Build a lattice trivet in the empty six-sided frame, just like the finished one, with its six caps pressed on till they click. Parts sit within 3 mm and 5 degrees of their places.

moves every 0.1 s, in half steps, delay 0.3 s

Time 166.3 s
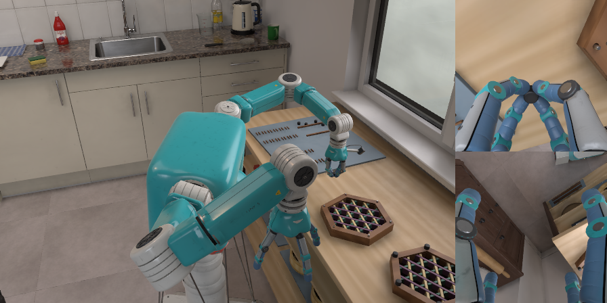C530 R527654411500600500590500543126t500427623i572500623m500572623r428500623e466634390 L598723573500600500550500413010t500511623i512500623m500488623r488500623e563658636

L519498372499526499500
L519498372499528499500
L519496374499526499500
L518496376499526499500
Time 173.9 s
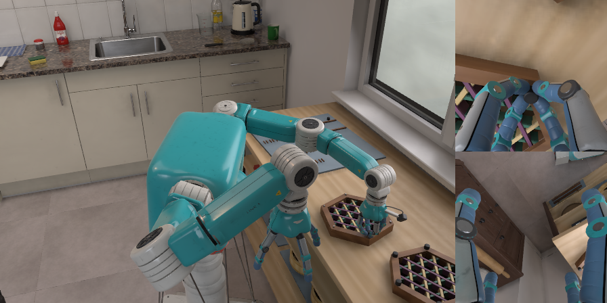C530 R527654410500600500590500543126t500427623i572500623m500572623r428500623e466635390 L608728506500600500504500400010t500511623i512500623m500488622r488500623e565668564

L497504500i488498494r512498494
L497504500i488498494r512498494
Li487498494r512498494
L500500500i488498494r512498494
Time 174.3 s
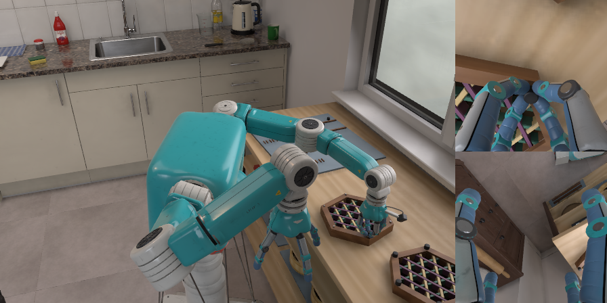C530 R527654411500600500590500543126t500427623i572500623m500572623r428500623e466634390 L608729506500600500504500400010t500511623i512500623m500488622r488500623e565668564

Li488498494r512498494
Li488498493r512498493
Li488498493r512498493
Lt500494497i491499495m500509495r509499495
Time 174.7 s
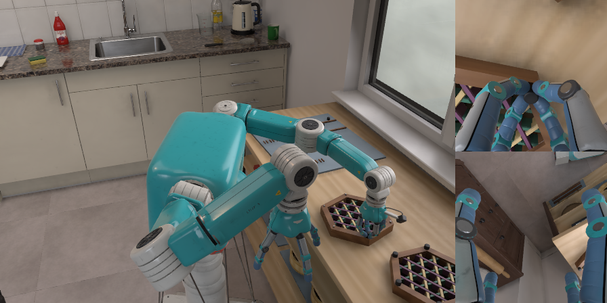C530 R527654411500600500590500543126t500427623i572500623m500572623r428500623e466634390 L608730506500600501504501400010t500511623i511500623m500488622r488500623e565668564

Lt500498499i497500499m500503499r503500499
Lt500501500i501500500m500499500r499500500
Lt500502500i502500500m500498500r498500500
Lt500503500i503500500m500497500r497500500
Lt500503500i503500500r497500500
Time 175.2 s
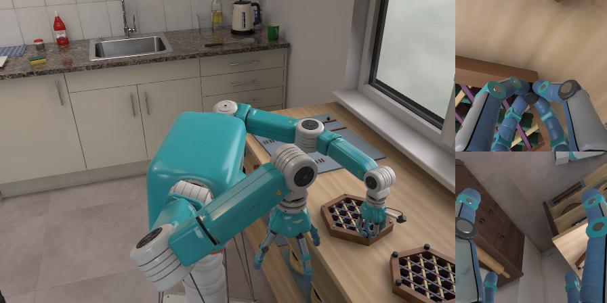C530 R527654411500600500590500543126t500427623i572500623m500572623r428500623e466634390 L608730506500600500504500400013t500513623i513500623m500486623r486500623e565668564

hold
Li503500500
L499496501t500501500m500499500
L499484501t500501500m500499500
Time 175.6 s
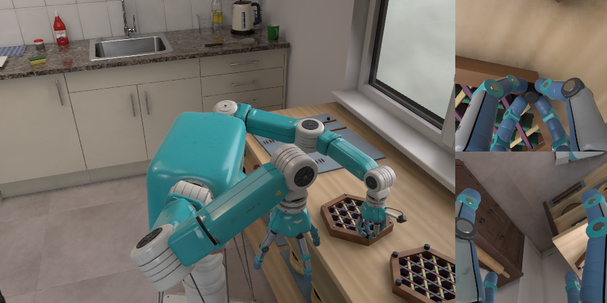C530 R527654411500600500590500543126t500427623i572500623m500572623r428500623e466634390 L608730506500600500504500400018t500516623i515500623m500484623r484500623e565668564

L497472503t500496500i496500500m500504500r504500500
L497476500r505500500
L497488500t500495500i495500500m500505500r505500500
Lt500495500i495500500m500505500r505500500
